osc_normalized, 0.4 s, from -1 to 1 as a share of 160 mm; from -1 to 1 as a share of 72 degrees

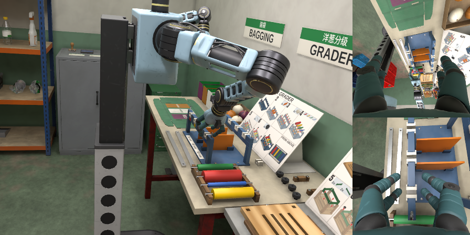R 282 -18 133, -5 55 -84, 100 2 -4, 42, tips 19 -29 131, 19 29 131, -19 29 131, -19 -29 131. L 334 369 360, -8 -38 -92, 98 -21 0, 112, tips 19 66 131, 19 -66 131, -19 -66 131, -19 66 131. Base. Camera -126 -1148 620, 22 91 -35, 98 -20 10

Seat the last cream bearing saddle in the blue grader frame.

[0.081, -0.020, 0.240, -0.032, 0.041, -0.057, 0.25, 0.000, 0.000, 0.000, 0.000, 0.000, 0.000, 0.000, 0.000, 0.000, 0.000, 0.000, 0.000, 0.000, 0.000, 0.000, 0.000, 0.000, 0.000, -1.00, 0.000, 0.000, 0.000, 0.000, 0.000, 0.000, 0.000, 0.000, 0.000, 0.000, 0.000, 0.000, 0.000, 0.000, 0.000]
